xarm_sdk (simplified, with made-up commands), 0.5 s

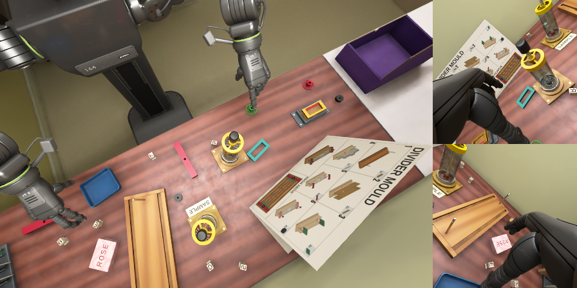R 534 -182 201, 0 -1 -100, 100 0 0, 81, tips 13 -11 103, 20 89 104, 5 90 105, -8 34 56, -18 32 50. L 463 334 228, 0 -1 -100, -100 0 0, 61, tips 13 11 103, 13 -89 104, 5 -37 62, -8 -33 56, -18 -32 51. Base. Camera 687 144 696, -26 11 -96, 43 90 -2
right.set_servo_cartesian([534.2, -181.9, 200.7, 180.0, 0.4, 90.2])
right.set_gripper_position(850)
right.move_thumb(12.6, -10.6, 103.2)
right.move_index(19.8, 88.9, 104.3)
right.move_middle(5.3, 89.6, 105.3)
right.move_ring(-8.5, 33.8, 55.7)
right.move_little(-17.7, 32.3, 50.2)
left.set_servo_cartesian([462.6, 333.7, 228.1, 180.0, -0.3, -90.0])
left.set_gripper_position(642)
left.move_thumb(12.7, 10.6, 103.2)
left.move_index(13.1, -88.9, 103.9)
left.move_middle(5.3, -36.8, 62.3)
left.move_ring(-8.3, -33.3, 56.0)
left.move_little(-18.2, -32.3, 50.5)
base.move(0.0, 0.0, 0.0)

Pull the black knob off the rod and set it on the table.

right.set_servo_cartesian([535.9, -188.3, 198.4, 180.1, 0.0, 90.0])
right.move_thumb(12.5, -10.3, 103.3)
right.move_index(19.9, 89.0, 104.3)
right.move_middle(4.8, 89.6, 105.3)
right.move_ring(-8.6, 34.0, 55.6)
right.move_little(-17.1, 32.3, 50.4)
left.set_servo_cartesian([464.3, 327.6, 229.1, 179.9, 0.0, -90.0])
left.set_gripper_position(640)
left.move_thumb(12.7, 10.3, 103.3)
left.move_index(13.4, -89.1, 104.2)
left.move_middle(5.3, -37.1, 62.8)
left.move_ring(-8.3, -33.3, 56.7)
left.move_little(-18.0, -32.3, 50.4)
base.move(0.1, -0.1, 0.0)
